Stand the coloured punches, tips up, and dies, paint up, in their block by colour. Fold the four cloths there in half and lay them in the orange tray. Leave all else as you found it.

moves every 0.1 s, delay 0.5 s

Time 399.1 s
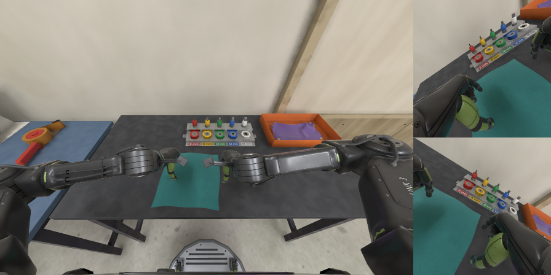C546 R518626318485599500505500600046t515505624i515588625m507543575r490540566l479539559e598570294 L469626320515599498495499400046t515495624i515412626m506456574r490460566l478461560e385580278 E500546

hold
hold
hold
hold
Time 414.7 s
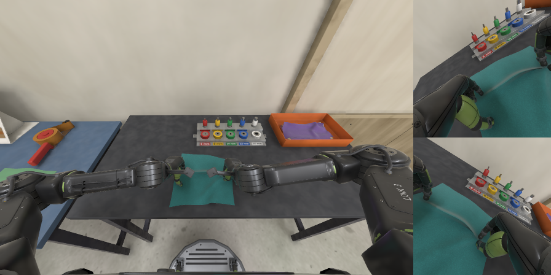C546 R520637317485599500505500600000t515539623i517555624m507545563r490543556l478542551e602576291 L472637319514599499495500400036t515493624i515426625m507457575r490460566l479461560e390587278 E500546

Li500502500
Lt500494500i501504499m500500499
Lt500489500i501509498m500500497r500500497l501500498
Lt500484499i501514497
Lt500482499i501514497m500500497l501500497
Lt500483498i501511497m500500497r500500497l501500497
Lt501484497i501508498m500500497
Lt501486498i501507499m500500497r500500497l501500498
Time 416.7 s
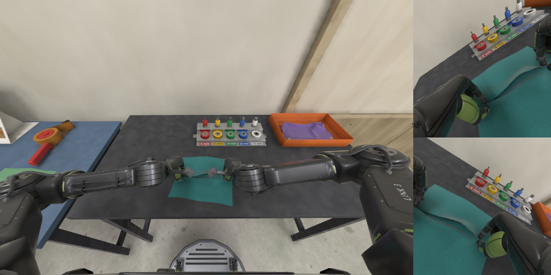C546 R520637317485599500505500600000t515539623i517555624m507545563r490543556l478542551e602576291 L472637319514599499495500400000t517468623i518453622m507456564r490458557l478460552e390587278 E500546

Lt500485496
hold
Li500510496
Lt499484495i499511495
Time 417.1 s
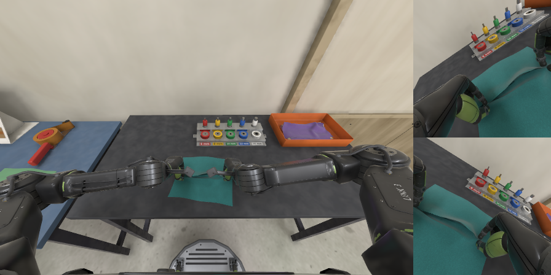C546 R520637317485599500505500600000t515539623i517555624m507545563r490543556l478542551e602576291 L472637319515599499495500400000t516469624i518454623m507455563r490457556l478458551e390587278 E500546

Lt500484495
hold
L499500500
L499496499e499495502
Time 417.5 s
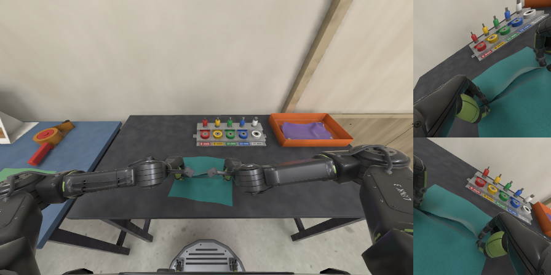C546 R520637317485599500505500600000t515539623i517555624m507545563r490543556l478542551e602576291 L473637319515599499495500400000t517468624i521454624m507455563r490457556l478458551e390588278 E500546

L499493499
L499494499
L500497499
hold
Lt503491497
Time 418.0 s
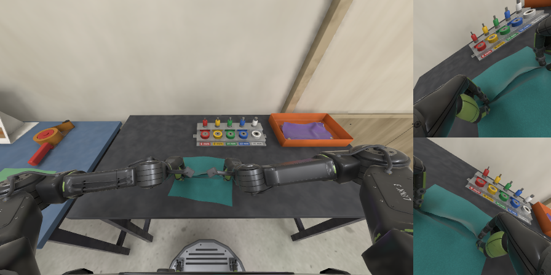C546 R520637317485599500505500600000t515539623i517555624m507545563r490543556l478542551e602576291 L472637319514599499495500400000t517468624i523455624m507455563r490457556l478458551e390587278 E500546

hold
hold
L501498499
hold
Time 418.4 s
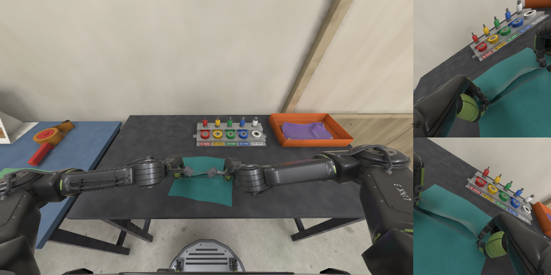C546 R520637317485599500505500600000t515539623i517555624m507545563r490543556l478542551e602576291 L472635319514599499495500400000t512462622i522457623m507455563r490457556l478458551e389586278 E500546

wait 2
Lt504493498i497505498m500500501r500500501l500500501
Lt503502500i496494501m500501505r500502503l501502502
Lt503511502i496481503m500501506r500502506l501502504
Lt504513502i497476502m500502508l501502507
Li496475500m499501507
Li497482498m499500505r500500502
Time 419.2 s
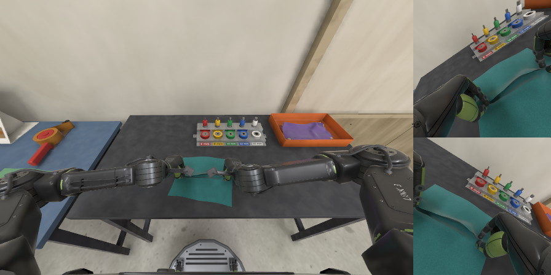C546 R520637317485599500505500600000t515539623i517555624m507545563r490543556l478542551e602576291 L472635319514599499495500400000t512462622i520456623m507455563r490458556l478458551e390586279 E500546

Li499495499r500500502l500500502
Lm500499501r500500502
Li500504501r500500502
Lr500500502
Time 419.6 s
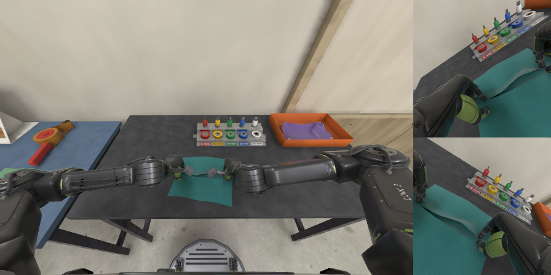C546 R520637317485599500505500600000t515539623i517555624m507545563r490543556l478542551e602576291 L472635319514599499495500400013t515474624i516434625m507457572r490459562l479461557e390586279 E500546

hold
Li500502500
L500497499
L500496499
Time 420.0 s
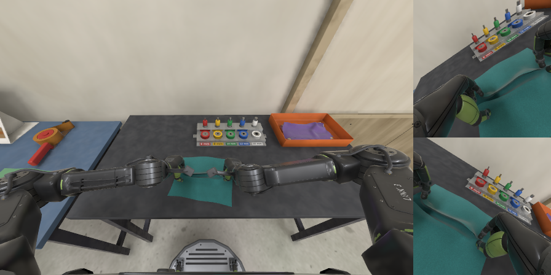C546 R520637317485599500505500600000t515539623i517555624m507545563r490543556l478542551e602576291 L472635319514599499495500400018t515476624i515429625m506457574r490460565l479461559e390586279 E500546

L500494500
L500492500
L500490499
L500489499
L500489499
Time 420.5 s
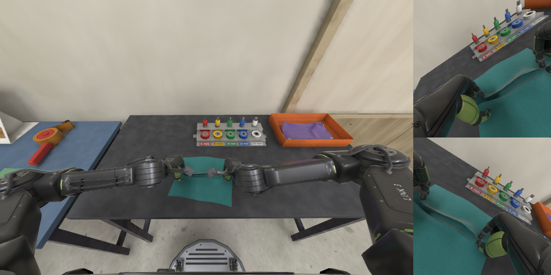C546 R520637317485599500505500600000t515539623i517555624m507545563r490543556l478542551e602576291 L472634319514599499495500400017t515476624i515431625m506456574r490460566l479461559e389586279 E500546

L500491499
L500494499
hold
hold
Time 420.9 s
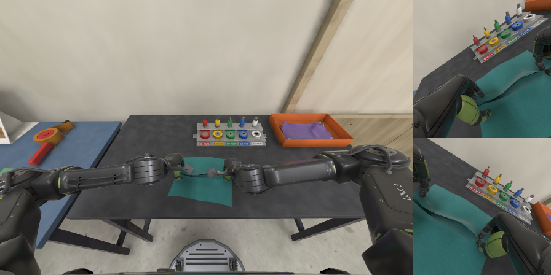C546 R520637317485599500505500600000t515539623i517555624m507545563r490543556l478542551e602576291 L472631319514599499495500400017t515476624i515431625m506456574r490460566l479461559e389584279 E500546

hold
L499499496498500500500
L499499491495500500500
L498499486492500501500
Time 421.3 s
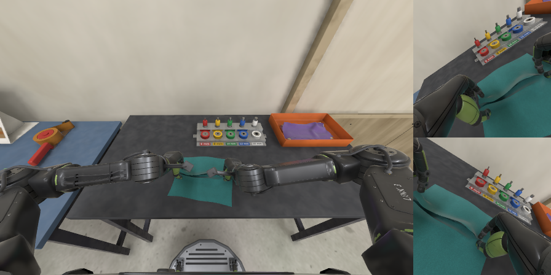C546 R520637317485599500505500600000t515539623i517555624m507545563r490543556l478542551e602576291 L472628319514599499495500400017t515476624i515431625m506456574r490460566l479461559e389583280 E500546

L497498484491500501500
L497498483490500501500
L497498482490501501500
L497498482490501501500
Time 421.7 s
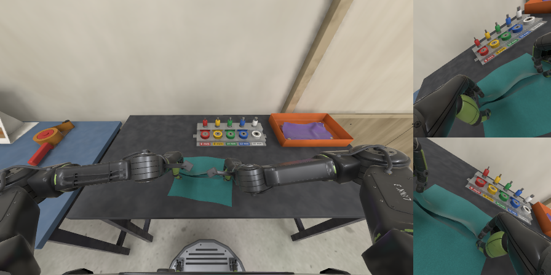C546 R520637317485599500505500600000t515539623i517555624m507545563r490543556l478542551e602576291 L472628316514599494495495400017t515476624i515431625m506456574r490460566l479461559e389583280 E500546

L497500482490500501500e498494501
L498506483492500500500
L498511485495500500500
L499513488
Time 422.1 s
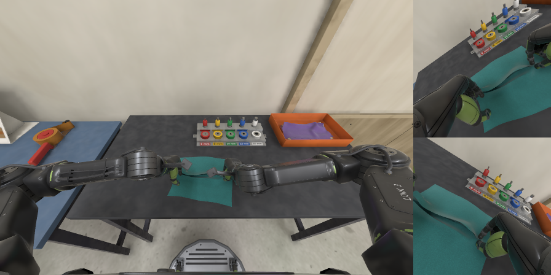C546 R520637317485599500505500600000t515539623i517555624m507545563r490543556l478542551e602576291 L471628309513597481495482402017t515476624i515431625m506456574r490460566l479461559e388581280 E500546

L500511492499500500500
L501506496
hold
L500499499
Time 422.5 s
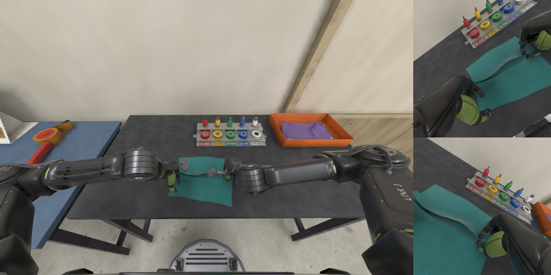C546 R520637317485599500505500600000t515539623i517555624m507545563r490543556l478542551e602576291 L470630302513595470495471404017t515476624i515431625m506456574r490460566l479461559e387581279 E500546

hold
hold
hold
L500502499
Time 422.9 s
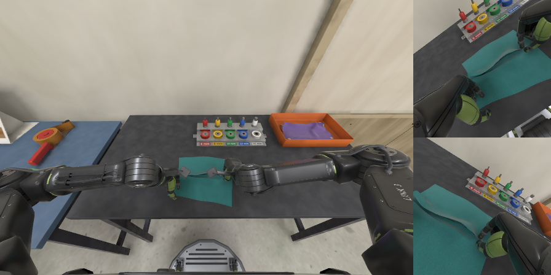C546 R520637317485599500505500600000t515539623i517555624m507545563r490543556l478542551e602576291 L470633300513594470495470405017t515476624i515431625m506456574r490460566l479461559e387583278 E500546

L500504499
L500505500
L500504500
L501502499
hold
Li500499500
hold
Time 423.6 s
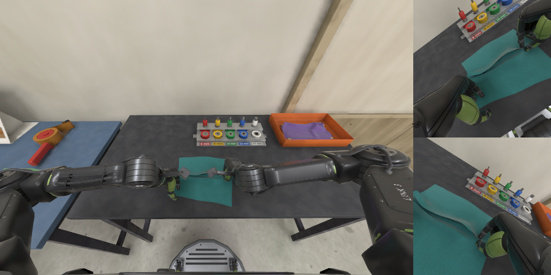C546 R520637317485599500505500600000t515539623i517555624m507545563r490543556l478542551e602576291 L470634300513594469495470405017t515476624i515431625m506456574r490460566l479461559e387583277 E500546

Li500499501
L501500497
L501500495
L501501493
L501501491
L501502490
L501502489
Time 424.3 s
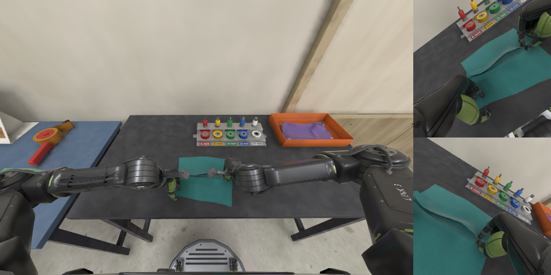C546 R520637317485599500505500600000t515539623i517555624m507545563r490543556l478542551e602576291 L470635300513595470495470405017t515476624i515432625m506456574r490460566l479461559e387584277 E500546

L501502489i501504499
L501502489
L501502489i500505499
L501501490
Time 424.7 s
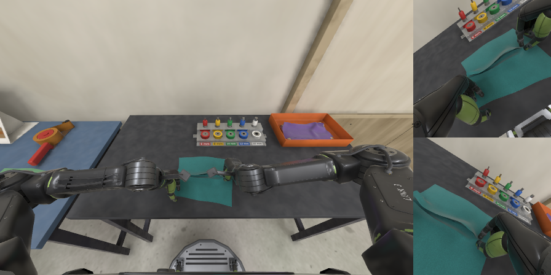C546 R520637317485599500505500600000t515539623i517555624m507545563r490543556l478542551e602576291 L470635298513595471495471404018t515476624i515429626m506456574r490460566l479461559e387584277 E500546

L501500492
L500500494
hold
hold
